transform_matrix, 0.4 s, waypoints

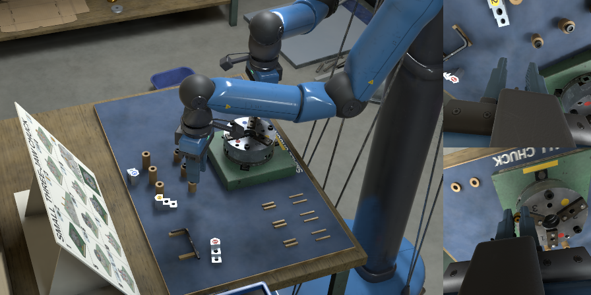R 308 -32 136, 0 0 -100, 5 100 0, 12. L 521 115 110, -1 0 -100, -64 -77 0, 30. Base. Camera 933 1249 1250, -29 -69 -66, -93 35 4
right matrix: -0.999 0.052 0.002 0.308 0.052 0.999 -0.004 -0.032 -0.002 -0.004 -1.000 0.136; gripper: 0.012
left matrix: 0.769 -0.639 -0.007 0.521 -0.639 -0.769 0.001 0.115 -0.006 0.004 -1.000 0.110; gripper: 0.030
base: 0.000 0.000 0.000

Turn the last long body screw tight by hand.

right matrix: -1.000 -0.003 0.004 0.317 -0.003 1.000 0.002 0.020 -0.004 0.002 -1.000 0.126; gripper: 0.000
left matrix: 0.951 -0.308 0.003 0.579 -0.308 -0.951 0.002 0.139 0.002 -0.002 -1.000 0.087
